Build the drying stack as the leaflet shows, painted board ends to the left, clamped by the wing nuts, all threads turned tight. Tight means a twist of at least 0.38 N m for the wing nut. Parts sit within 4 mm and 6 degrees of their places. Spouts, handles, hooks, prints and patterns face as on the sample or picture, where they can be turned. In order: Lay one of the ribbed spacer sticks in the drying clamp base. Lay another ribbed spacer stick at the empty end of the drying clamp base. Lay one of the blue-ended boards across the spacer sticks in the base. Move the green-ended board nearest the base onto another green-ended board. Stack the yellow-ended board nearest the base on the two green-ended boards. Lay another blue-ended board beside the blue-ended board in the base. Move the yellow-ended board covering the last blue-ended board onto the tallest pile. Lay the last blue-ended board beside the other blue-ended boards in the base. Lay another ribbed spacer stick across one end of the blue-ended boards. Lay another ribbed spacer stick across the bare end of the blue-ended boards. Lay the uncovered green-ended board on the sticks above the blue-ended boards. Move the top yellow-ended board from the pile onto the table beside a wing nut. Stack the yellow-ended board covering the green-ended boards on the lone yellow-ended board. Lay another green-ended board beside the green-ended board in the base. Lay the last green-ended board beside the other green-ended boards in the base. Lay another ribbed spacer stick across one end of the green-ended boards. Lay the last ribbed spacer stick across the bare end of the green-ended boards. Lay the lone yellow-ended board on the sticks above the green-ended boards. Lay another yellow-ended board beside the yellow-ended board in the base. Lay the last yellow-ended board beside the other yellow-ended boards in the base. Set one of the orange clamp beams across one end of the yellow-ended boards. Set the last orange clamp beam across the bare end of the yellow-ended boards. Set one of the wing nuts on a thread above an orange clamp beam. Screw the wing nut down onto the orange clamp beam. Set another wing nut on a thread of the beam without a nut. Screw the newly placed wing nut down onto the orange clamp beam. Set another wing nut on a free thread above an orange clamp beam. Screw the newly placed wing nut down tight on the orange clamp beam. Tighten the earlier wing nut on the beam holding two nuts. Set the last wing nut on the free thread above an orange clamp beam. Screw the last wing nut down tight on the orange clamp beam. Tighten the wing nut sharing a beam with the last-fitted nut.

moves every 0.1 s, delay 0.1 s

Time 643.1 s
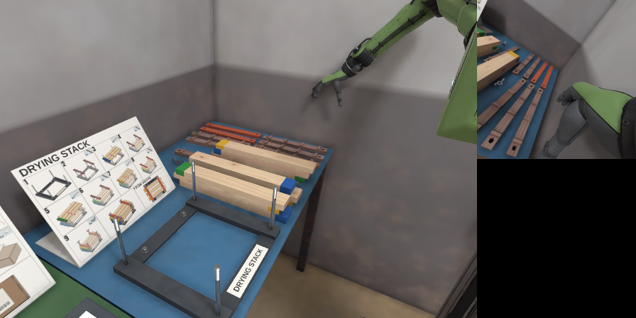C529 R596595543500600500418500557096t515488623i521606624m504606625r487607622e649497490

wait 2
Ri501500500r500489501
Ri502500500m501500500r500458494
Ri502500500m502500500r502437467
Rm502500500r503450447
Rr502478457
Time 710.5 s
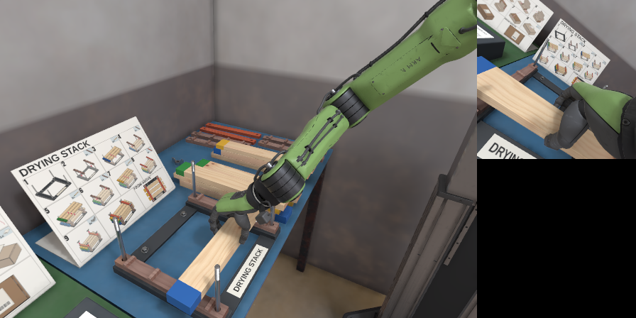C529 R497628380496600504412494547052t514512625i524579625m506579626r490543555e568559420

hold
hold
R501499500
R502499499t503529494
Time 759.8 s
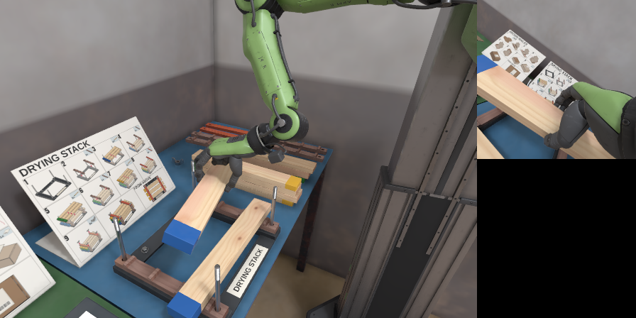C529 R488596391471596505407470524052t515513624i524580625m506580626r490543555e511502427

R504512501498500495500e505506508
Re502504503
R502501500
hold
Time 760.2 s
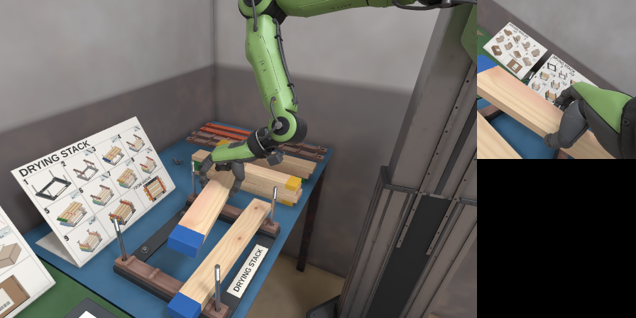C529 R490601392477597502406477527052t515513624i524580625m506580626r490543555e514504430

hold
hold
hold
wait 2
B503500496
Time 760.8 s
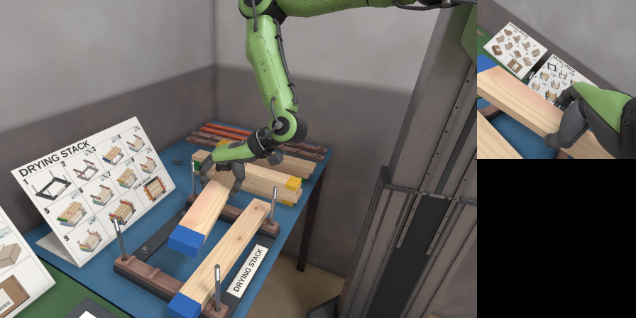C529 R490601392477597502406477527052t515513624i524580625m506580626r490543555e514504430

B514500486
B530499472
R500500497500501500500 B545498457
R499501496 B553497450
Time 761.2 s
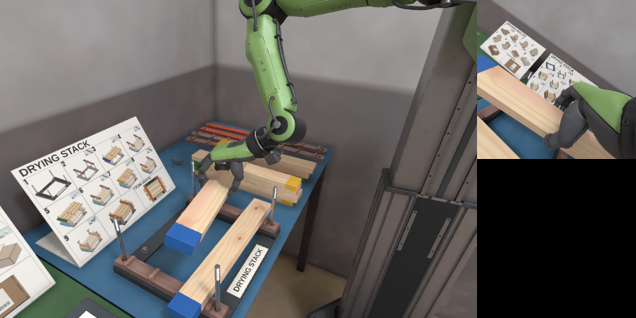C529 R489601392477597503407477530052t515513624i524580625m506580626r490543555e513504429

B554497450
B548498455
B537498466
B522499480
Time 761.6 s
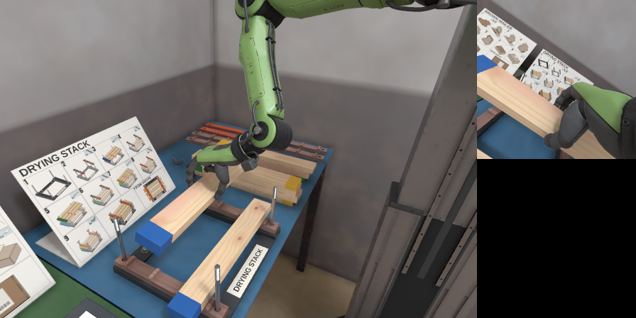C529 R481601391478597506413477544052t515513624i524580625m506580626r490543555e512505425

R503498502
hold
R502498500
hold
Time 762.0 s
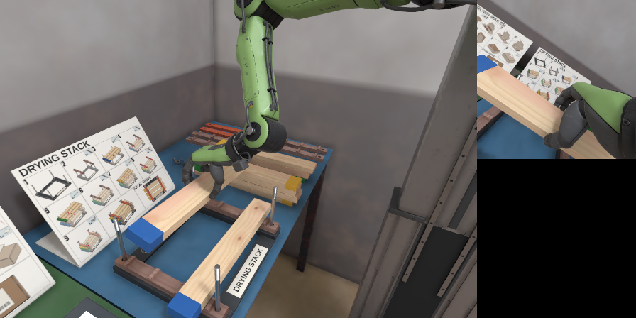C529 R480601391478597507415477547052t515513624i524580625m506580626r490543555e512505424

hold
R497506499501500499500
R496513501501501497500
R496522501501501495500
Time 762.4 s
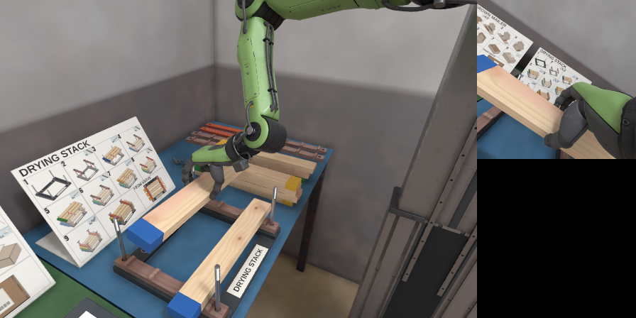C529 R479602391479597508414478547052t515513624i524580625m506580626r490543555e513506425

R497530499500500493500
R499537495499499492500
R501542492498499491500
R503540492498499492500
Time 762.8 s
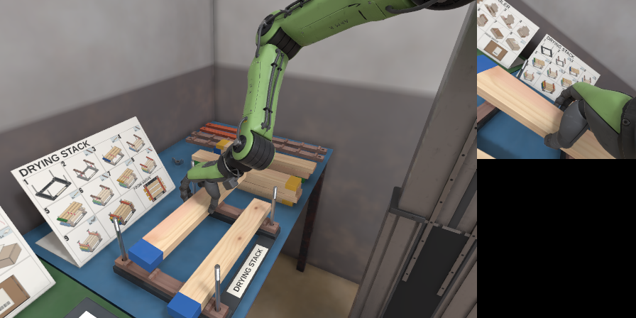C529 R478615391489599508413486547052t515513624i524580625m506580626r490543555e526523428

R504534494498499494500
R503525497498499496500
R502517499498500497500
R500508500
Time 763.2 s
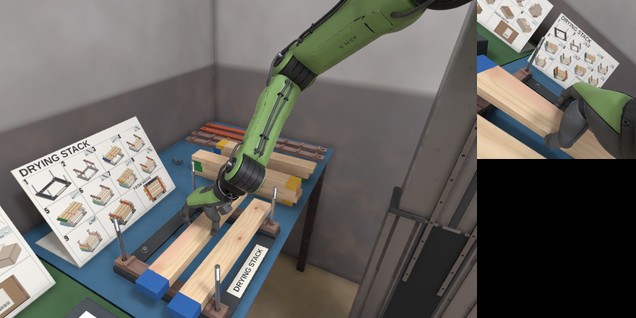C529 R479631388499600504411497546052t515513624i524580625m506580626r490543555e535538424

R500502500
hold
hold
hold
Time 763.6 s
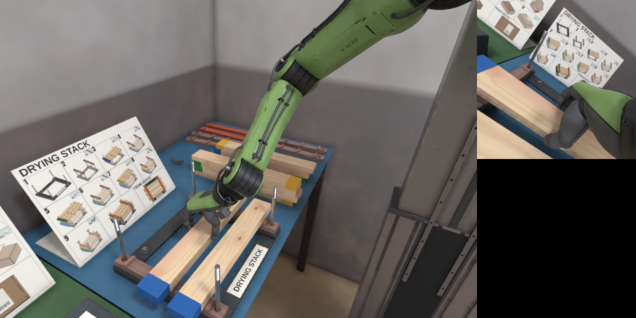C529 R479633388500600504411498546052t515513624i524580625m506580626r490543555e536540423

hold
hold
hold
R501500500
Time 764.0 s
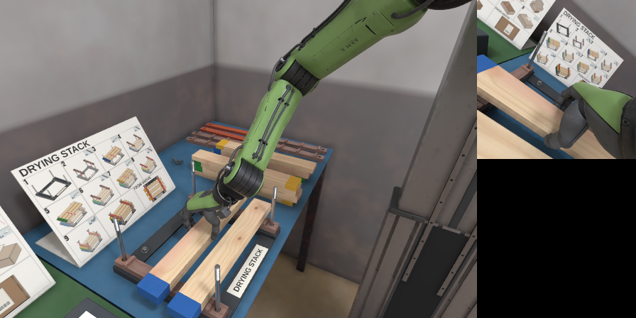C529 R479633388500600504411498547052t515513624i524580625m506580626r490543555e536540423

R501502501
R501506501500500499500
R501509500
R501506500500500499500
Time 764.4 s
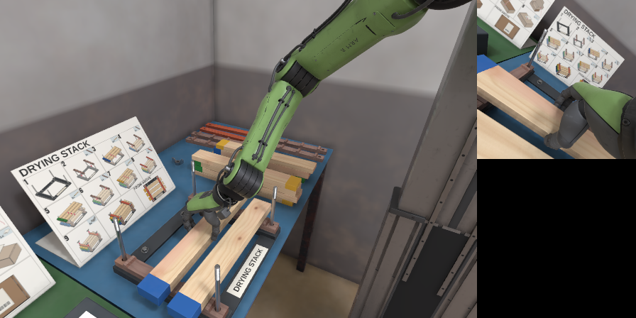C529 R479635388500600503411499547052t515513624i524580625m506580626r490543555e536541422

hold
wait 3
R501500500t500515498i499493499m500493498
Rt501500500i500499500m500499500
Rt500499500i500502500m500501500
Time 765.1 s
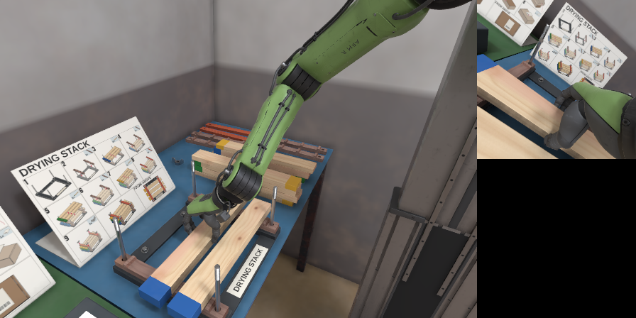C529 R480637389501600503411500547053t515512624i524580625m506580625r490543555e537542421

Rt500498500i500503500m500503500
Rt500497500i500504500m500504500
Rt500493500i500507500m500507500r500499503
Rt500495500i500504500m500505500r500498506
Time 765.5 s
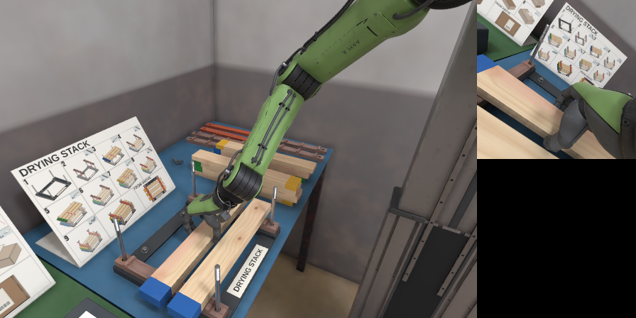C529 R480636388501600503411500547060t515509624i524584625m506584626r490543556e537542421

Rt500498500r500498508
hold
Rr500499504
Rt499500500
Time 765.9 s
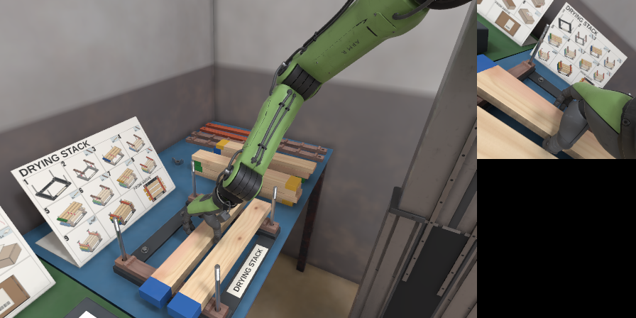C529 R480636388501600503411500547066t515506625i524587625m506588626r490541564e537542421

Rr500500502
hold
R500495500
R500486500501500502500
R499479499501500503500
R498478498501500504500
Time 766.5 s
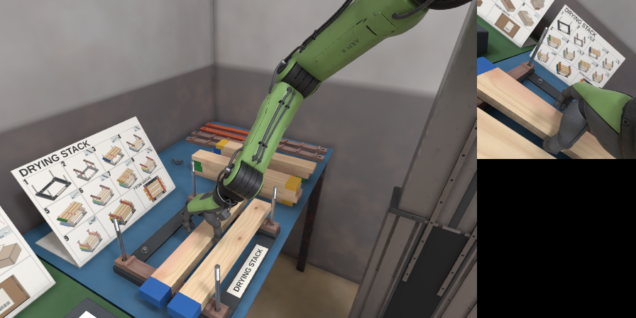C529 R480634388500600504412498547066t515506625i524587625m506588626r490540566e536540423

R495478494501502504500
R491478488501504505500
R484478480501507506500
R476478474502510507500
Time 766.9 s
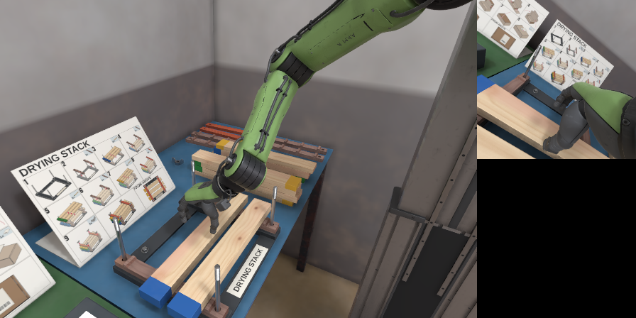C529 R477624386494600505413492549066t515506625i524587625m506588626r490540566e532535424

R470477471502513506500
R467476470502516505500
R467473472502517504500
R469470474502516502500
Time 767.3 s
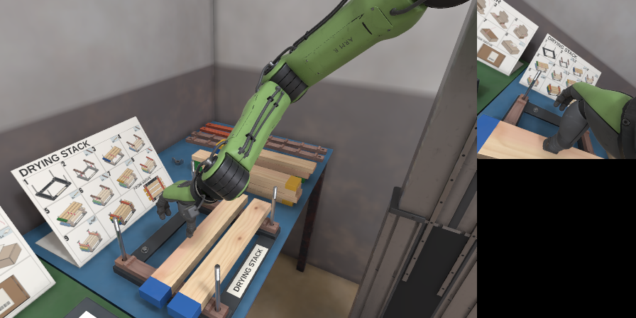C529 R467616376487599509423484561066t515506625i524587625m506588626r490540566e527543412

R474467477503514501500
R480463480503512500500
R487470486502509499500
R494485494
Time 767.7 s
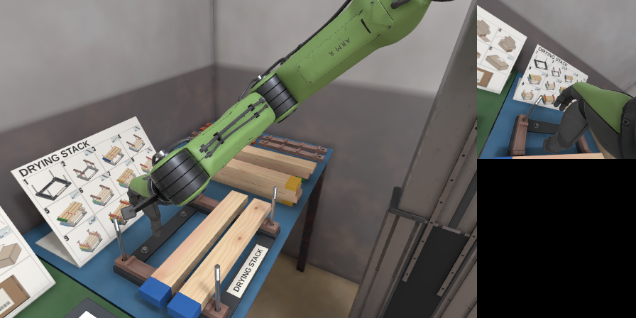C529 R453601364488598516441480578066t515506625i524587625m506588626r490540566e518547395

hold
hold
hold
hold
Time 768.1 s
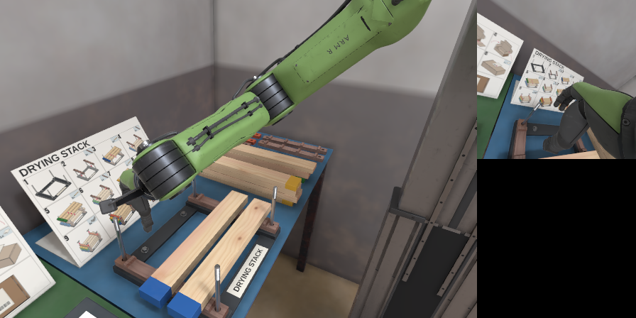C529 R452597363489598517444480580066t515506625i524587625m506588626r490540566e516546393

hold
B500500498
R500500500 B501500492
B502500482
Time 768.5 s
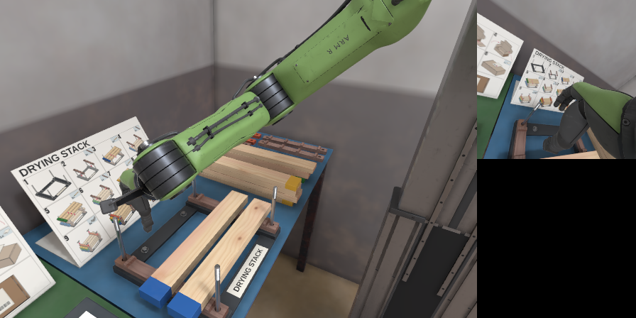C529 R451597363489598517444480580066t515506625i524587625m506588626r490540566e517546393

B503500473
B505500466
R500500501 B506500458
B506500451
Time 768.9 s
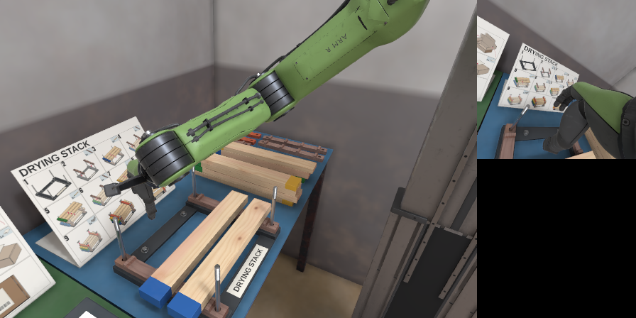C529 R452597375491598518450480584066t515506625i524587625m506588626r490540566e519546399

B507500444
B508500437
B509499432
R500500500500501500500 B509499427
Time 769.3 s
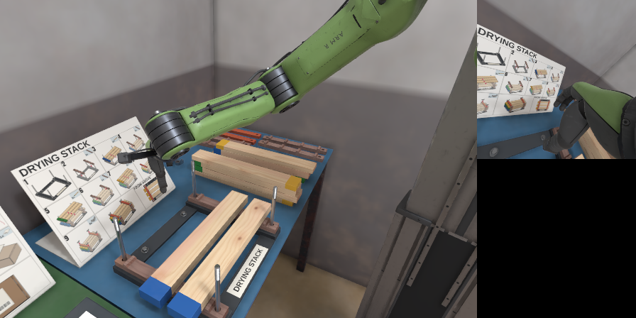C529 R455597400494598520465479591066t515506625i524587625m506588626r490540566e525546413

B509499424
R501500500 B510499422
R501500501 B510499419
B510499418
